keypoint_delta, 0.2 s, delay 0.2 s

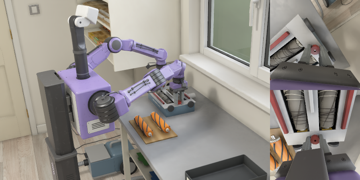R 202 886 1849, 1 100 0, 91 0 41, 28. L 121 886 2092, 0 100 0, 46 0 89, 28. Base. Camera 964, -2 40 92, 100 6 0

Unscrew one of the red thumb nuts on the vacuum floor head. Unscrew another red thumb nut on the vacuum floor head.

R500501501539500477458501521 L501500499455501493545501508 B500500500
